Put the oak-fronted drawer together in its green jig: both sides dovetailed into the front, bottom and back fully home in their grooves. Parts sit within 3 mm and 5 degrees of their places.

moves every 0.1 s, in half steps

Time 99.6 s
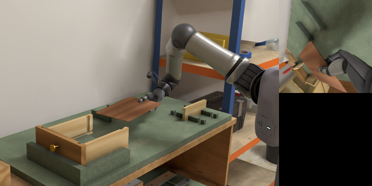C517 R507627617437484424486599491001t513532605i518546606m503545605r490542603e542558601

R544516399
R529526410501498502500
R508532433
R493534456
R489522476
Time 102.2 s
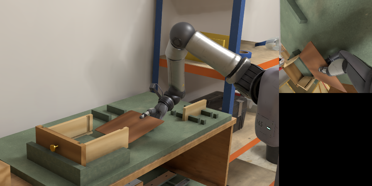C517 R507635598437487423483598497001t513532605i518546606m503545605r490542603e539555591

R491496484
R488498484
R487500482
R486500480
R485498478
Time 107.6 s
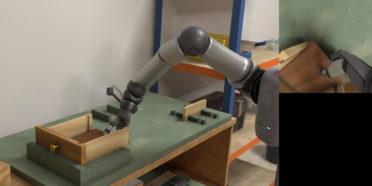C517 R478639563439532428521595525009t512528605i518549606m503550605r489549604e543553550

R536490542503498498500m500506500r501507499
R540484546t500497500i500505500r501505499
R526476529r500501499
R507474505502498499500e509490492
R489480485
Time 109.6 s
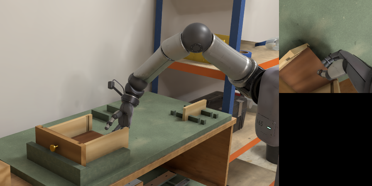C517 R479635565440535428522594527020t512523605i517556606m504555605r490556602e545550550

hold
R510488510t500496500i500501499m500505501r500504500
R525476527t500492500i500507499m499511501r500508500
R544462558504494500500i501508499m499511500e511476519
R558456585511484496500m500504500
R562456608526468492500i500502501
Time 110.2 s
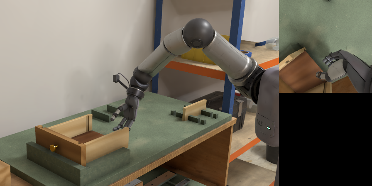C517 R485630574443537427522593530036t512516605i518563605m503566606r490564602e547547552

R561460622535456489500i500500501m500498500
R560464629543446487500e489500536
R560466629545444486500e486506536
R565470626546442488500e488504532
R570474622547442489500
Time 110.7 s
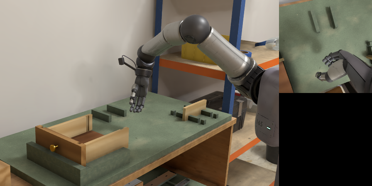C517 R500623602477564427511576564036t512515605i518563606m503564606r490564602e545545561

R583480616547442494500
R591484607549442497500
R604492597548442503500e525470516
R612498588548442507500
R621506578545444511500
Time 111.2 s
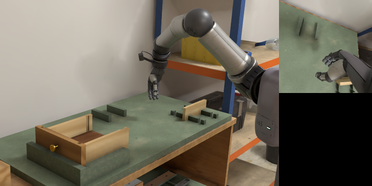C517 R521621628505587451477548584036t512515605i518563606m503564606r490564602e549540566

R628510570545446514500
R629514560541448516500e628414590
R627516552539448517500e660422611
R611518540533456513500e633452592
R591518531526464508500e578482559
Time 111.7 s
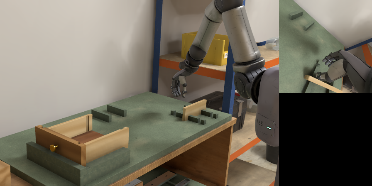C517 R548624643505598482440517578036t512515605i518563606m503564606r490564602e577523585

R572514526522470506500e526500533
R562510524520472507500e504506528
R558508525521476509500e499508531
R550506520517480506500e496508530
R530502513511488503500e498506520
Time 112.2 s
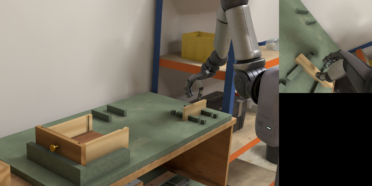C517 R563627649500600498425502566036t512515605i518563606m503564606r490564602e580524592

Re498504508
hold
hold
hold
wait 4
R498500497
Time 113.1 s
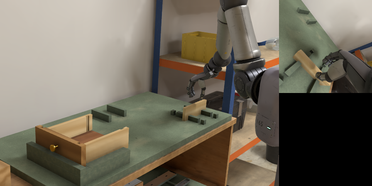C517 R564627650500600500424500564036t512515605i518563606m503564606r490564602e580524593

hold
hold
hold
R500514496t500503500i500497500m500496500r500498500e479510512
R499530494501498502500t500505500i500494500m500494500r500495500e458520524
R499544494t500505500m500494500e444532535
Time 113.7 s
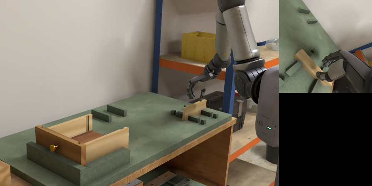C517 R564630649500600500423500564030t512518605i518561606m503560606r490562602e577525595

R499548498t500505500i500494500m500494500r500495500e440538537
R501544497t500505500i500494500m500494500r500495500e448538534
R502538499t500505500i500494500m500494500r500495500e459534528
R501526497t500504500i500494500m500494500r500495500e469526518
R500514500t500505500i500494500m500494500r500495500e475520509
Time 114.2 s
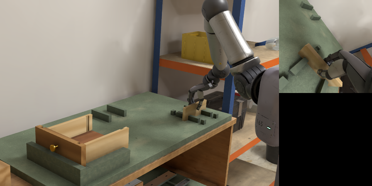C517 R564639649500600500423500564014t513525605i518552606m503551606r490554602e566533601

R499504498t500505500i500494500m500494500r500495500e483510503
Rt500505500i500496500m500498499r500495500
R501500497t500504499i500497499m500498499r500491500
Rt501508497i500495498m500497498
Rt501510496i500493497m500495498r500498499
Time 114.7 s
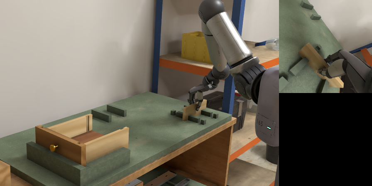C517 R564640650499600500423499564009t512527605i518548606m503548606r489547604e564534602

R502496496m500496498r501496498
R502476496t501512497m500496499e494494478
R500450496t501511497r501497499e496482454
R484420488500494500500i499494498
R462402478500486500500
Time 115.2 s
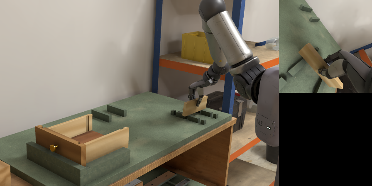C517 R563633649499600500422499563008t513527605i518547605m503547606r490547603e564531595

R427410461500472500500
R398430446500460500500
R377448434500452500500
R370454429500450500500e491504424
R370454427500448500500e487508434
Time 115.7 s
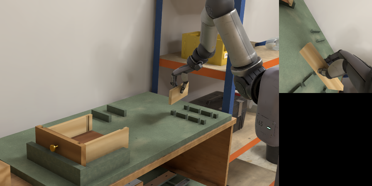C517 R541617637500600500407500538008t513527605i518548606m503547606r490546602e565527573

R371456424500448500500e489510444
R374460417499446503500e490510455
R378464411499446503500e491512464
R383468404499444503500e488512468
R388474396500444500500e487514473
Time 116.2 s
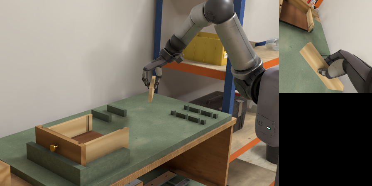C517 R514609619500600500400500497008t513527605i518548606m503547606r490546602e562530562

R396482387498442501500e486514476
R404488380499442503500e484516477
R412494375499442503500e483518478
R418498369499444503500e480520477
R425504365498444501500e478524478
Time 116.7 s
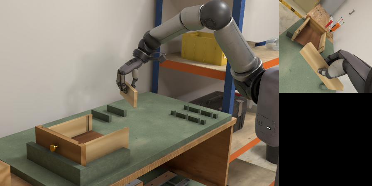C517 R492607592500600500411500454008t513527605i518548606m503547606r490546602e558534556

R430506362498444501500e475528477
R437508370498446501500e473532481
R441508381499452503500
R454506404499462503500
R465502428498472501500
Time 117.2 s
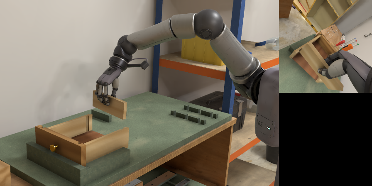C517 R478609564500600500436500424008t513527605i518548606m503547606r490546602e553541552

R482500460500484500500t499511497m501497499
R493500483500492500500
R500498496
hold
hold
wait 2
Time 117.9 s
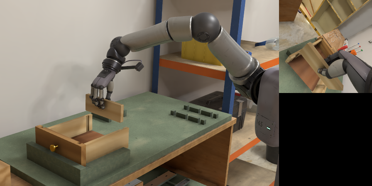C517 R475609559500600500442500419008t513527605i518548606m504547606r490546602e551543552

hold
hold
R504496500
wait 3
R504506500504500502500
R506516499507498505500
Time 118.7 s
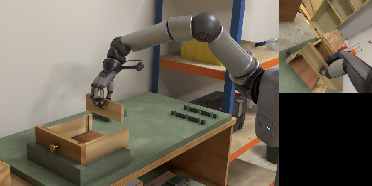C517 R476609559500600500441500419008t513527605i518548606m504547606r490546602e551542551

R505518497508498507500
R505516497507498505500
R503512498506498503500
R503512498
R503510498
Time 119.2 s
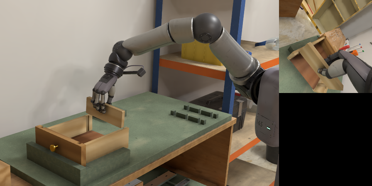C517 R476613559497600505443502418008t513527605i518548606m504547606r490546602e552543549

R503508498501500502500
R503508498500500500500
R503506498499500498500
R502506499496500498500
R500508500495500496500
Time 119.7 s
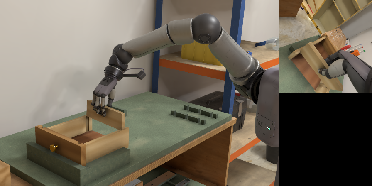C517 R476616559497600505443502418008t513527605i518548606m504547606r490546602e551543550

R498510501494500494500
R498510504496500493500
Re489510501
hold
hold
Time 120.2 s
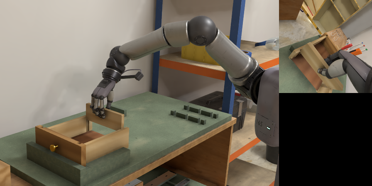C517 R476618559501600502443502418008t513527605i518548606m504547606r490546602e548545551

hold
hold
hold
hold
R502512496
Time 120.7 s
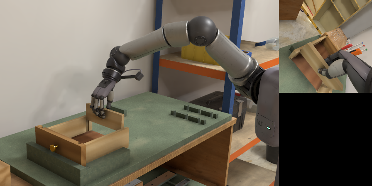C517 R476618559501600502443502418008t513527605i518548606m504547606r490546602e548545551

R502526496502500499500
R501542497
R501548497
R501548497
R501540497
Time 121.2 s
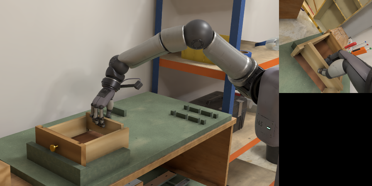C517 R476625559502600503443503418008t513527605i518548606m504547606r490546602e546548551

R503526498
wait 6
R502500499t499506498i500497499m500499499
Rt500501500i500499500m500499500r500499500
R502498499t500499500i500502500m500502500r500502500
R502494499t500497500i500503500m500503500r500503500
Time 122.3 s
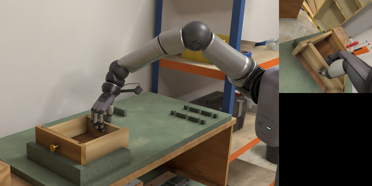C517 R476630559501600503443503418010t513526605i518548606m504548606r490546602e545549552

R502478499t500496500i500504500m500504500r500505500e506498490
R502460499t500493500i500508500m500510500r500511500e513490490
R505438497t500489499i500513499m500513499r500514500e520478491
R512422500t500493499m500512499e529468495
R530412504i500507500r500507500e542458492
